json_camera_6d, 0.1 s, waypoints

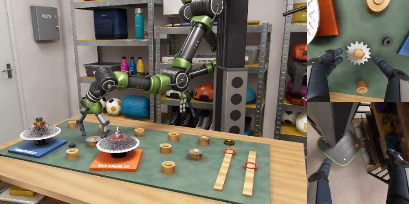R 228 72 1774, 10 93 -34, -59 -22 -77, 126, tips 0 -75 146, 12 74 147, -12 74 147. L -243 129 1113, 3 97 24, -97 -4 26, 72, tips 0 45 145, 12 -44 147, -12 -44 147. Base. Camera 1352, -2 -97 -24
{"right": {"position": [0.228, 0.072, 1.774], "rotation": [0.800, -0.277, -0.531, -0.592, -0.223, -0.775], "gripper": 0.126, "thumb": [0.000, -0.075, 0.146], "index": [0.012, 0.074, 0.147], "middle": [-0.012, 0.074, 0.147]}, "left": {"position": [-0.243, 0.129, 1.113], "rotation": [-0.260, 0.240, -0.935, -0.965, -0.037, 0.259], "gripper": 0.072, "thumb": [0.000, 0.045, 0.145], "index": [0.012, -0.044, 0.147], "middle": [-0.012, -0.044, 0.147]}, "base": [0.000, 0.000, 0.000]}

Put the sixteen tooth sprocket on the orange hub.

{"right": {"position": [0.229, 0.072, 1.774], "rotation": [0.801, -0.278, -0.531, -0.592, -0.224, -0.775], "gripper": 0.126, "thumb": [0.000, -0.075, 0.146], "index": [0.012, 0.074, 0.147], "middle": [-0.012, 0.074, 0.147]}, "left": {"position": [-0.243, 0.131, 1.113], "rotation": [-0.274, 0.238, -0.932, -0.961, -0.040, 0.272], "gripper": 0.072, "thumb": [0.000, 0.045, 0.145], "index": [0.012, -0.044, 0.147], "middle": [-0.012, -0.044, 0.147]}, "base": [0.000, 0.000, 0.000]}
